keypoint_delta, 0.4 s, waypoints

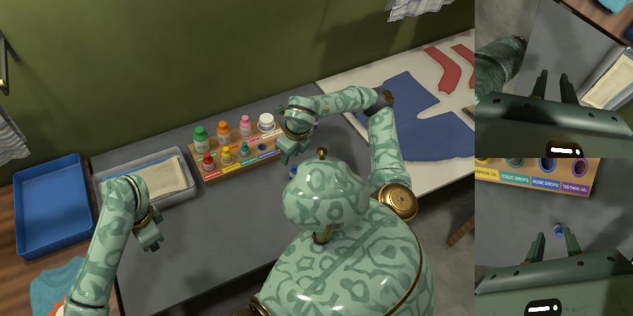R 125 856 648, -6 100 6, 71 0 71, 37. L -235 776 347, 0 100 1, -59 -1 81, 25. Base. Camera 967, -3 80 60, 100 4 0

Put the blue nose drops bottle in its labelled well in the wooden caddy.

R514517493505500497504499497 L500500500 B500500500
